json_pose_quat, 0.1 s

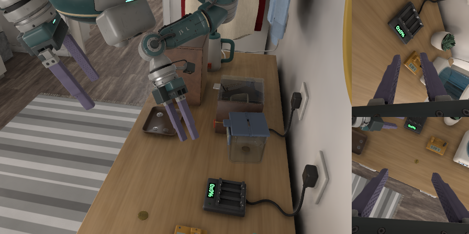R 366 -172 366, 13 36 -92, 90 -44 -4, 80. L 390 32 172, 60 6 -80, 78 21 59, 35. Camera 843 -287 650, -67 42 -61, 54 84 -1
{"right": {"position": [0.366, -0.172, 0.366], "rotation": [0.122, -0.834, -0.515, -0.156], "gripper": 0.080}, "left": {"position": [0.390, 0.032, 0.172], "rotation": [0.227, 0.590, 0.743, 0.219], "gripper": 0.035}}

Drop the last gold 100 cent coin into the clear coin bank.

{"left": {"position": [0.397, -0.015, 0.167], "rotation": [0.302, 0.491, 0.808, 0.122]}}
